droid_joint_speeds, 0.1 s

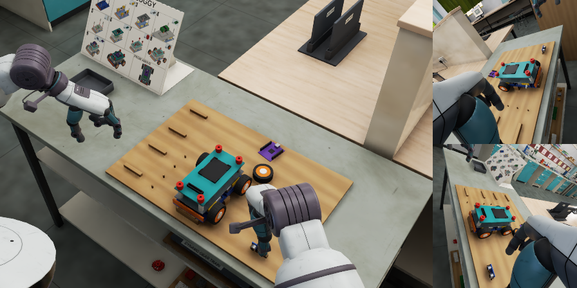R joints 143 70 -75 119 103 -76 8, 641 -249 995, -3 -2 -100, 70 71 -3, 47, tips 21 12 153, 21 105 154, 9 54 93. L joints 142 73 -76 121 103 -72 5, 638 263 985, 1 -1 -100, -70 71 -1, 49, tips 21 -11 153, 21 -106 154, 8 -54 93. Torso joints 199. Base. Camera 111 -545 1905, 54 42 -72, 61 -79 0

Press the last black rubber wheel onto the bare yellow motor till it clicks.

[-0.01, 0.00, -0.01, -0.01, 0.00, 0.01, -0.01, 0.60, 0.000, 0.000, 0.000, 0.000, 0.000, 0.000, 0.000, 0.000, 0.000, -0.05, -0.16, -0.01, -0.11, -0.01, 0.03, 0.07, 0.59, 0.001, -0.016, 0.000, -0.001, 0.012, 0.000, 0.000, 0.000, 0.000, 0.000, 0.000, 0.000, 0.00]
